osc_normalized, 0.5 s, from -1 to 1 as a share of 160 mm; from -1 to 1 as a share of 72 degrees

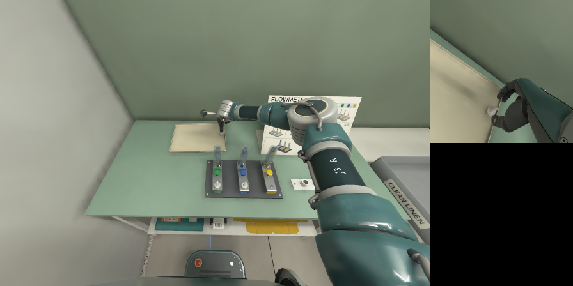R 723 -25 917, 0 0 -100, 100 1 0, 37, tips 15 21 125, 24 72 125, 6 73 125, -10 41 66, -21 38 59. Base. Camera 132 -1 1484, 64 1 -77, 2 -100 0

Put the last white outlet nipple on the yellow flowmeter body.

[0.002, -0.006, -0.059, 0.000, 0.000, 0.000, 0.23, 0.000, 0.000, 0.000, 0.000, 0.000, 0.000, 0.000, 0.000, 0.000, 0.000, 0.000, 0.000, 0.000, 0.000, 0.000, 0.000, 0.000, 0.000]
